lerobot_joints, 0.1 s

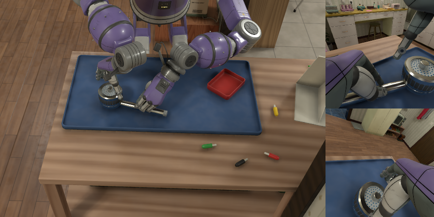R joints 149 20 -128 60 -59 115 -7, 555 -233 89, 0 0 -100, -83 -56 0, 96, tips 15 -12 123, 21 106 124, 4 106 125, -13 107 122. L joints 108 15 -70 83 66 -55 55, 591 -142 38, -20 -51 -84, -93 37 0, 0, tips 16 -36 125, 16 -58 126, 6 -44 74, -10 -40 66. Torso joints 292. Base. Camera 1457 -175 998, -66 9 -75, 10 99 3
{"right_j1.pos": 149.0, "right_j2.pos": 19.8, "right_j3.pos": -128.5, "right_j4.pos": 59.6, "right_j5.pos": -58.8, "right_j6.pos": 115.2, "right_j7.pos": -6.5, "right_grip.pos": 100, "right_thumb_x.pos": 14.9, "right_thumb_y.pos": -12.0, "right_thumb_z.pos": 123.1, "right_index_x.pos": 21.1, "right_index_y.pos": 105.7, "right_index_z.pos": 124.2, "right_middle_x.pos": 4.0, "right_middle_y.pos": 106.3, "right_middle_z.pos": 125.3, "right_ring_x.pos": -12.5, "right_ring_y.pos": 106.7, "right_ring_z.pos": 121.6, "left_j1.pos": 107.9, "left_j2.pos": 15.1, "left_j3.pos": -70.1, "left_j4.pos": 83.4, "left_j5.pos": 66.1, "left_j6.pos": -55.0, "left_j7.pos": 54.5, "left_grip.pos": 0, "left_thumb_x.pos": 16.1, "left_thumb_y.pos": -35.6, "left_thumb_z.pos": 124.7, "left_index_x.pos": 16.2, "left_index_y.pos": -57.9, "left_index_z.pos": 125.8, "left_middle_x.pos": 6.3, "left_middle_y.pos": -43.7, "left_middle_z.pos": 74.3, "left_ring_x.pos": -10.0, "left_ring_y.pos": -40.3, "left_ring_z.pos": 65.9, "t1.pos": 292.0, "forward.pos": 0.0, "left.pos": 0.0, "turn_left.pos": 0.0}

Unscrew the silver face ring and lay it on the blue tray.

{"right_j1.pos": 146.2, "right_j2.pos": 18.0, "right_j3.pos": -134.5, "right_j4.pos": 48.1, "right_j5.pos": -42.9, "right_j6.pos": 115.3, "right_j7.pos": 10.1, "right_grip.pos": 100, "right_thumb_x.pos": 14.9, "right_thumb_y.pos": -12.0, "right_thumb_z.pos": 123.1, "right_index_x.pos": 21.1, "right_index_y.pos": 105.6, "right_index_z.pos": 124.3, "right_middle_x.pos": 3.9, "right_middle_y.pos": 106.3, "right_middle_z.pos": 125.3, "right_ring_x.pos": -12.6, "right_ring_y.pos": 106.7, "right_ring_z.pos": 121.6, "left_j1.pos": 107.1, "left_j2.pos": 15.0, "left_j3.pos": -70.4, "left_j4.pos": 83.2, "left_j5.pos": 65.6, "left_j6.pos": -54.3, "left_j7.pos": 54.3, "left_grip.pos": 0, "left_thumb_x.pos": 15.7, "left_thumb_y.pos": -35.9, "left_thumb_z.pos": 124.9, "left_index_x.pos": 16.1, "left_index_y.pos": -57.5, "left_index_z.pos": 125.8, "left_middle_x.pos": 6.3, "left_middle_y.pos": -43.7, "left_middle_z.pos": 74.3, "left_ring_x.pos": -10.0, "left_ring_y.pos": -40.3, "left_ring_z.pos": 66.0, "t1.pos": 292.4, "forward.pos": 0.0, "left.pos": -0.1, "turn_left.pos": 0.0}
